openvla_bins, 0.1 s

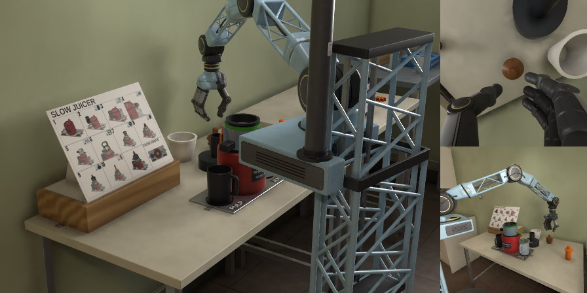R -32 -134 2676, 1 94 33, -92 14 -37, 42, tips 0 -35 176, 30 30 178, 0 30 178, -30 31 178. Base. Camera 957, 0 -94 -35

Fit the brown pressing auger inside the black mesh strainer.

127 129 133 128 128 128 60 128 129 128 128 129 128 128 129 128 128 129 128 128 128 128
